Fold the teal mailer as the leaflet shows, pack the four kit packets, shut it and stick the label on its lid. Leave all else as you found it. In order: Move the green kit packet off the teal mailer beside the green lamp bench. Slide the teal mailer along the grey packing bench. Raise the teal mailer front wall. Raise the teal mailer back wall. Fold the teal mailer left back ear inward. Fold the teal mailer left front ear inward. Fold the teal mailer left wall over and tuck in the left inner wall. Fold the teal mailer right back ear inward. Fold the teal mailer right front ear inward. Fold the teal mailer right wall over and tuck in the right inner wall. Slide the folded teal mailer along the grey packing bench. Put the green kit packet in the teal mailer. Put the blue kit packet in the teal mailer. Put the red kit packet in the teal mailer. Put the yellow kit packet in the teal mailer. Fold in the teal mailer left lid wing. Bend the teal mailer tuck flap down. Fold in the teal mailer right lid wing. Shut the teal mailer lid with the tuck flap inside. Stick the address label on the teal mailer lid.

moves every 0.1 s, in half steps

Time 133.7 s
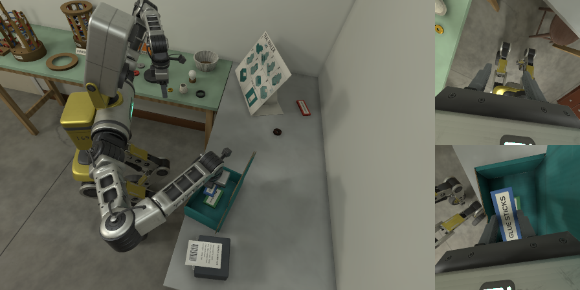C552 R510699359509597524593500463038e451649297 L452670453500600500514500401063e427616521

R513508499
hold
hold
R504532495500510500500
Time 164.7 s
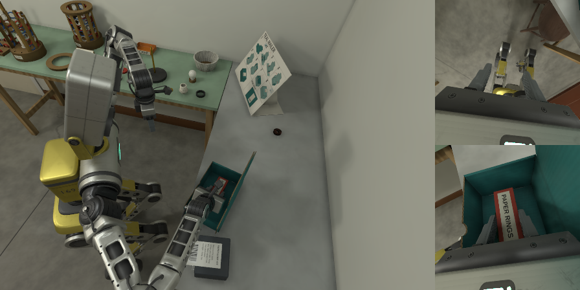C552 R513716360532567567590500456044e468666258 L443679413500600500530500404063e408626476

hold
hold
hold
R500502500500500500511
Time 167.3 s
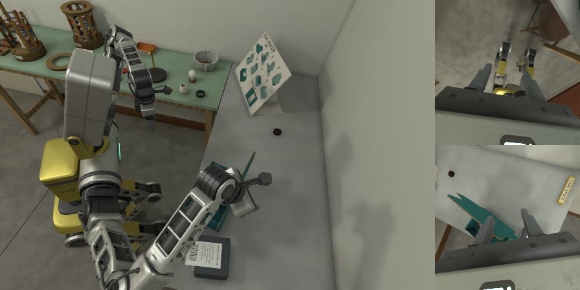C552 R535653320551583524535505407055e464644263 L443679413500600500530500404063e408626476

R575564420496526500500
R571568422496524500500
R568576424497524499500
R564576426497524499500
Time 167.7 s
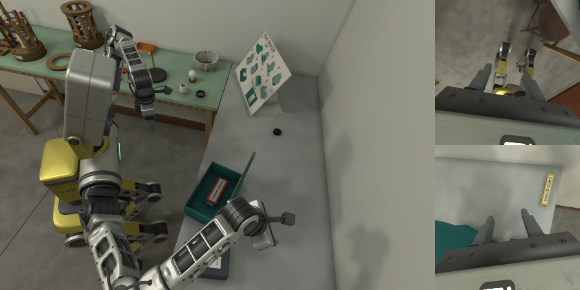C552 R551669303554583512517503402055e465650260 L443679413500600500530500404063e408626476

R562576425497524499500
R562578425496526498500
R562580425498526497500e511516502
R560580426498524497500
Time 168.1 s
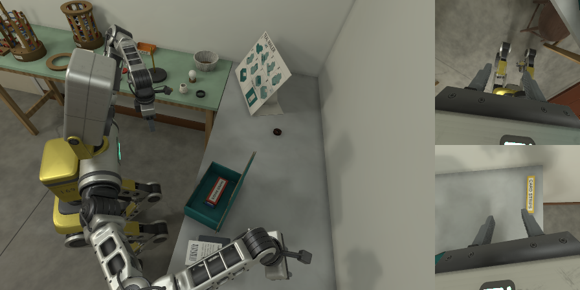C552 R564686286555583500498502400055e467655260 L443679413500600500530500404063e408626476

R559580429497524495500
R559580429497524495500
R559580429498524494500
R555574434498524494500
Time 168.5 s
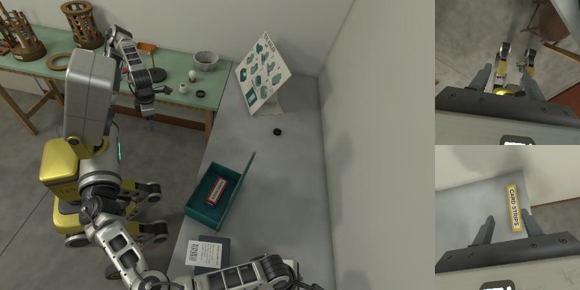C552 R577704270557581488479500402055e473659264 L443679413500600500530500404063e408626476

R534546460
R512514490499504498500
hold
hold
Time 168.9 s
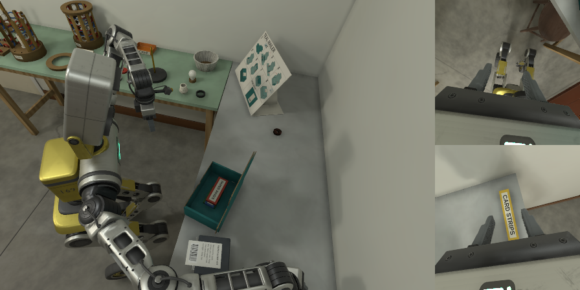C552 R580708266557581485475500403055e477661267 L443679413500600500530500404063e408626476

hold
hold
R506528501500498500490
R512558500500496500500
R512562497500496500500
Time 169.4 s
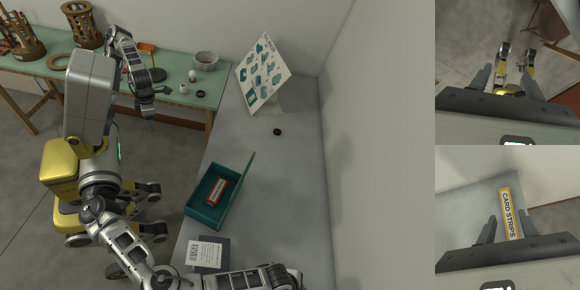C552 R581714266557581486477500403045e478663268 L443679413500600500530500404063e409626476

R511548498
R511540498
R511534498
R506520498
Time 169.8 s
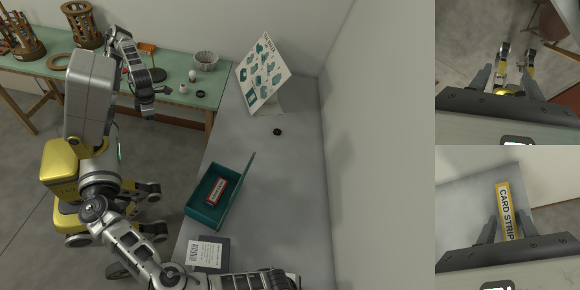C552 R583724266557581486477500403045e481667270 L443679413500600500530500404063e409626476

hold
hold
hold
R500500500500500500480
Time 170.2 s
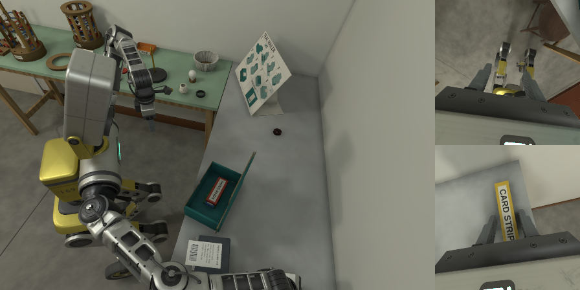C552 R584724266558581487478500403045e481668270 L443679413500600500530500404063e409626476

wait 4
R500500500500500500494
hold
hold
R492450510501496502500
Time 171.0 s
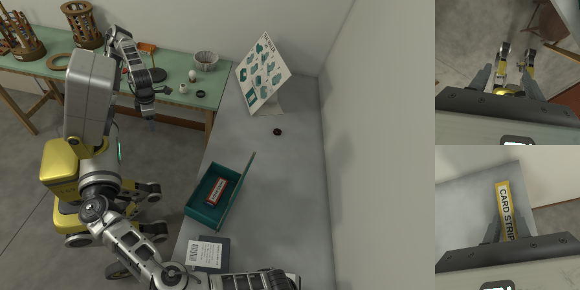C552 R584724266558581487478500403028e481668270 L443679413500600500530500404063e409626476

R481404522500490504500
R460398545499480506500
R444416561500474507500
R438422570500470507500
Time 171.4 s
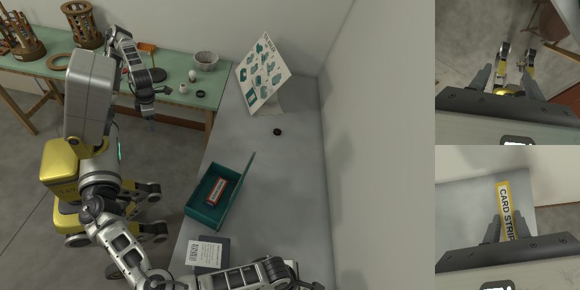C552 R576704275556583494491499400028e474661264 L443679413500600500530500404063e409626476

R436424574498468508500
R434426575500468507500
R434424575500468507500
R433422573500468507500
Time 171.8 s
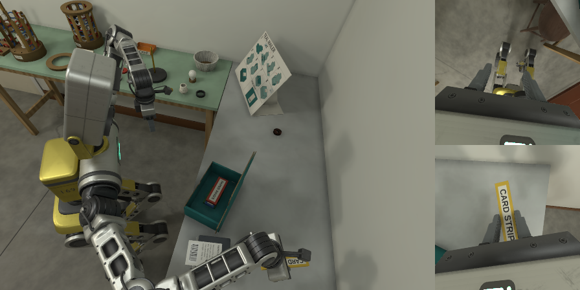C552 R561687291552585506515498401028e468657260 L443679412500600500530500404063e409626476

R436420574502468506500
R437418573503468505500e492470505
R437418573502468503500e495464510
R438416570501468502500
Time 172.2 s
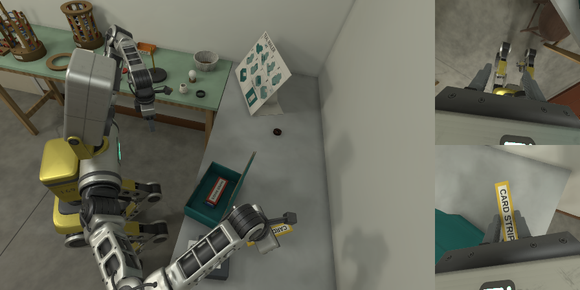C552 R547669307547586519538499408028e466651261 L443679413500600500530500404063e409626476

R438416570501466502500
R436420571503466501500
R434426575504468500500
R428440581504466500500
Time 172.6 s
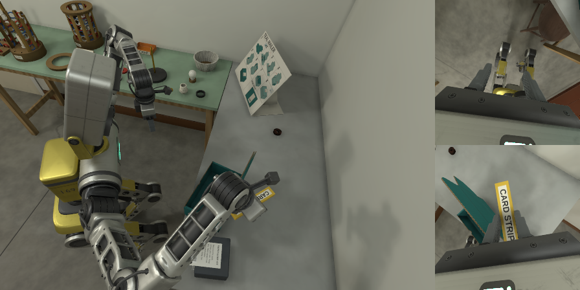C552 R533651322541586531560501420028e467644265 L443679413500600500530500404063e409626476

R425460588503464498500e498474515
R425494590505466497500e496486505
R427528587505470497500
R441564575505476497500
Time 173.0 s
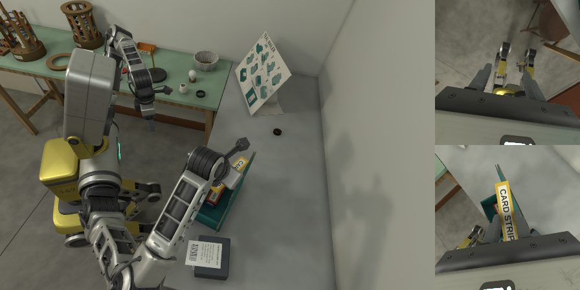C552 R516649342533584543578501438028e466641266 L443679413500600500529500404063e409625476

R457590563505480497500
R474606549504484500500
R491614539504488500500
R502618529503490498500e507536489
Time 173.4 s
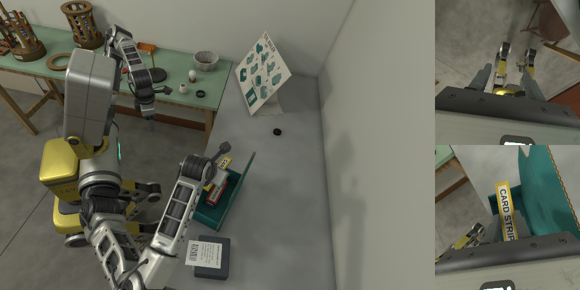C552 R510671354529582549586501448028e469649264 L443679413500600500530500404063e409626476

R509620522502490496500e507534493
R513620520502490496500e512536497
R512612519502490499500e515532502
R505566511
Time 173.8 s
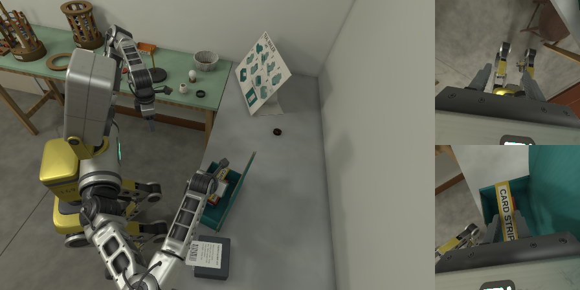C552 R512697359526581552589500455028e471657263 L443679413500600500530500404063e408626476

R500520504
R500500500
hold
hold
hold
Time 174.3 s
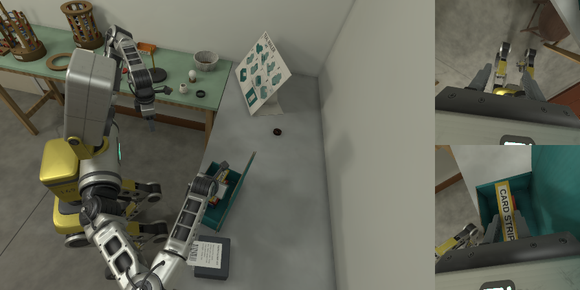C552 R513700359526581553590500456028e472657263 L443679413500600500530500404063e408626476

R500538500
R500574500
R499572498
R499548498
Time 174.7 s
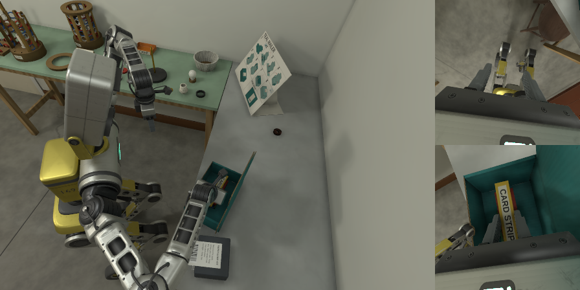C552 R513712359526581553590500455028e473661263 L443679413500600500530500404063e408626476

R499524498
hold
hold
R500502500500500500511
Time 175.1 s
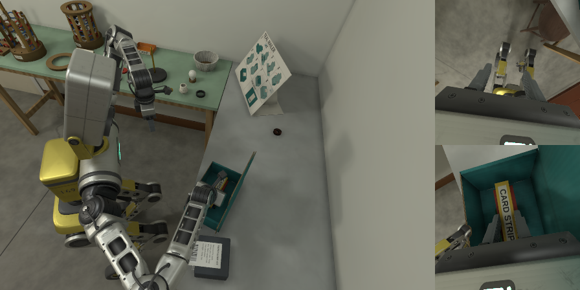C552 R513714359526581553590500456034e473662263 L443679413500600500530500404063e408626476

hold
hold
hold
R500490500
R501446502498500501500
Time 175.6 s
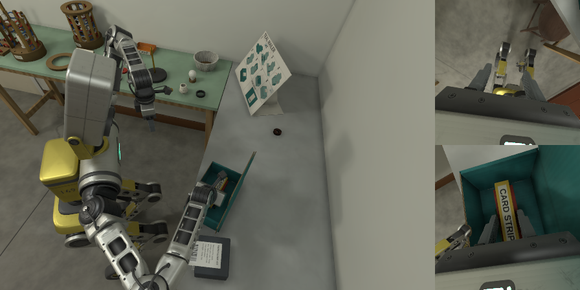C552 R512713359526581553590500456039e473662263 L443679413500600500530500404063e408626476

R499404503496506505500e498460508
R490410511488520519500e513442532
R483436518481536533500e527430558
R481450522477544538500e530430573
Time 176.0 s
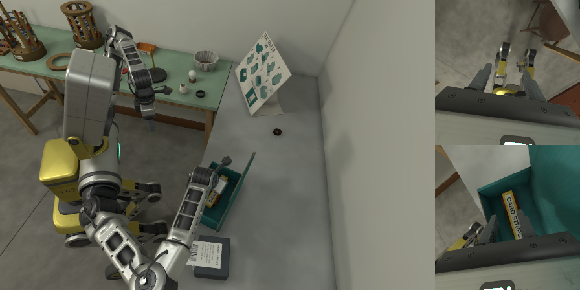C552 R511696361522588542581508442039e475651270 L443679413500600500530500404063e409626476

R482454521473548536500e525430581
R482454521471550533500e518432588
R481454522469552529500e510436591
R481454519468552525500e504444592
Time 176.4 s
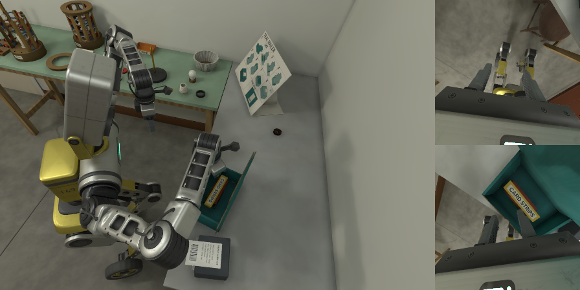C552 R506685366508598516551509415039e480636288 L443679413500600500530500404063e409626476

R483456518469548522500e500454585
R489474512480530513500
R497492502
R501500497
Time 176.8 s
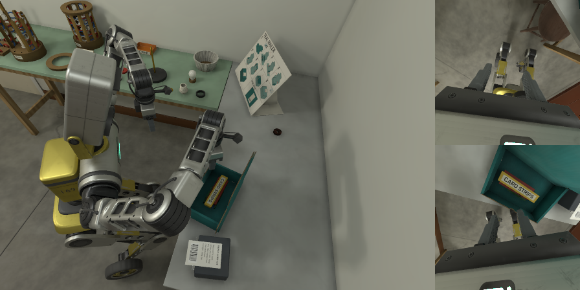C552 R504679368500600500529500404039e480629301 L443679413500600500530500404063e408626476

hold
hold
hold
R502502499
